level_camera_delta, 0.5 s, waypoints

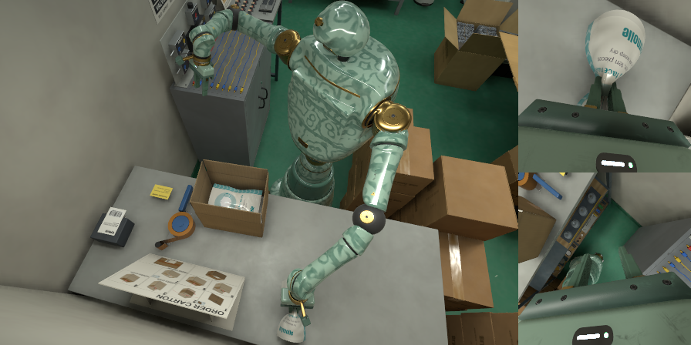R -258 793 844, -21 96 -16, -62 0 79, 50. L 108 1097 33, -4 95 -32, -100 -2 7, 12. Base. Camera 1148, -2 87 49, 100 2 0

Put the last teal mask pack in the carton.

R500500500 L501473500501500500494
